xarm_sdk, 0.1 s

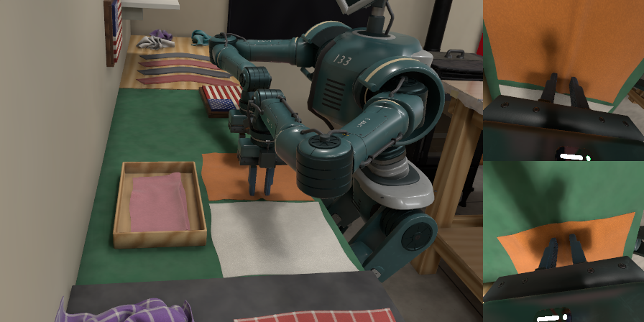R 295 -52 13, 0 -1 -100, -100 -1 0, 24. L 301 137 13, 0 0 -100, -100 0 0, 25. Base. Camera 538 1061 535, -18 -89 -43, -98 16 8
right.set_servo_cartesian([295.4, -51.7, 13.4, -179.9, -0.5, -89.5])
right.set_gripper_position(187)
left.set_servo_cartesian([301.3, 136.6, 13.4, 179.9, 0.0, -90.0])
left.set_gripper_position(194)
base.move(0.0, 0.0, 0.0)

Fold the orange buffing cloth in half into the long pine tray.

right.set_servo_cartesian([296.8, -52.3, 10.3, -179.9, -0.6, -89.5])
right.set_gripper_position(183)
left.set_servo_cartesian([300.4, 137.0, 10.4, 179.5, 0.0, -90.0])
left.set_gripper_position(188)
